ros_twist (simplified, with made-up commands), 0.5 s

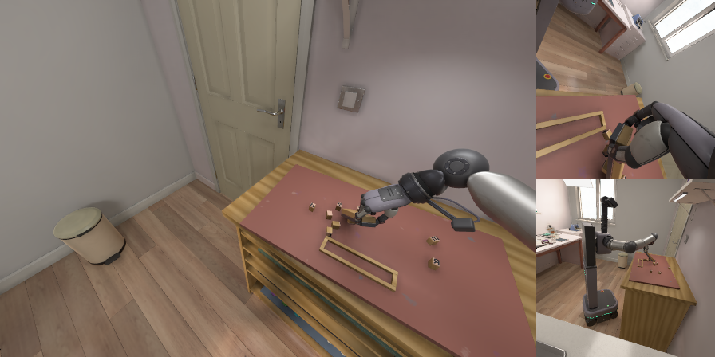R 418 -245 997, 12 -1 -99, 10 100 0, 16, tips 13 20 104, 13 59 105, 5 37 53, -8 36 47. Base. Head 0 40. Camera 135 -2 1374, 76 0 -64, 0 -100 0

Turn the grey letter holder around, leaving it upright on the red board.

twist: {linear: {x: 0.013, y: -0.011, z: 0.070}, angular: {x: 0.02, y: 0.13, z: 0.00}}
gripper: {position: 0.000}
thumb: {thumb_x: 0.000, thumb_y: 0.000, thumb_z: 0.000}
index: {index_x: 0.000, index_y: 0.000, index_z: 0.000}
middle: {middle_x: 0.000, middle_y: 0.000, middle_z: 0.000}
ring: {ring_x: 0.000, ring_y: 0.000, ring_z: 0.000}
cmd_vel: {linear: {x: 0.000, y: 0.000}, angular: {z: 0.000}}
head: {pan: 0.00, tilt: 0.00}
